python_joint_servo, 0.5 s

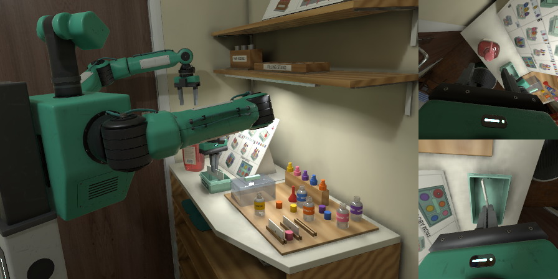R joints 93 12 -104 83 -86 77 -7, 611 19 879, 0 0 -100, -97 22 0, 2. L joints 114 34 -103 72 109 -96 -124, 699 253 1128, 1 -1 -100, 33 -94 1, 64. Torso joints 596. Base. Camera -316 -936 1347, 67 70 -25, 71 -70 -6
right.servo_j([1.625, 0.210, -1.816, 1.451, -1.492, 1.343, -0.119])
right.gripper.move(0.002)
left.servo_j([1.990, 0.591, -1.804, 1.251, 1.895, -1.674, -2.165])
left.gripper.move(0.064)
torso.move(0.596)
base.move(0.000, 0.000, 0.000)

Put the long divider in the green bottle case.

right.servo_j([1.625, 0.209, -1.820, 1.451, -1.491, 1.342, 0.102])
right.gripper.move(0.000)
